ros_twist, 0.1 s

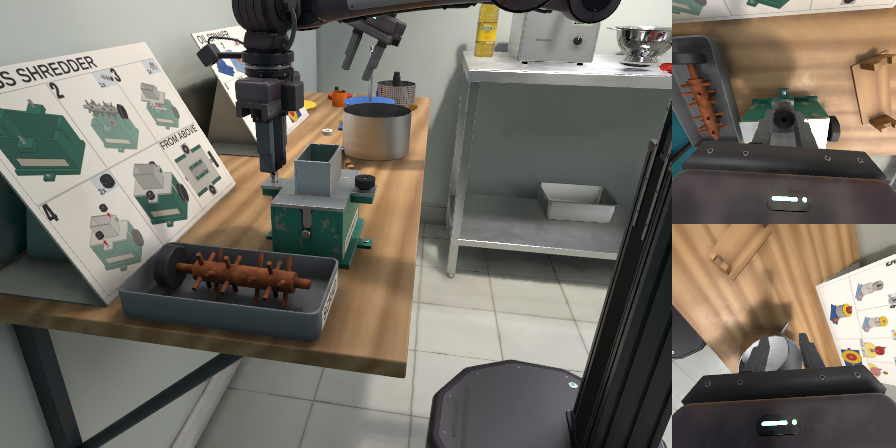R 493 -161 202, 37 6 -93, 90 -28 34, 42. L 518 241 126, 0 1 -100, -5 -100 -1, 28. Base. Camera 239 874 351, 25 -87 -43, -96 -28 1

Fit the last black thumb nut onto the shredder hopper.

right_twist: {linear: {x: 0.000, y: 0.000, z: 0.000}, angular: {x: 0.00, y: 0.00, z: 0.00}}
right_gripper: {position: 0.042}
left_twist: {linear: {x: -0.018, y: 0.000, z: -0.003}, angular: {x: 0.00, y: 0.00, z: 0.00}}
left_gripper: {position: 0.017}
cmd_vel: {linear: {x: 0.000, y: 0.000}, angular: {z: 0.00}}
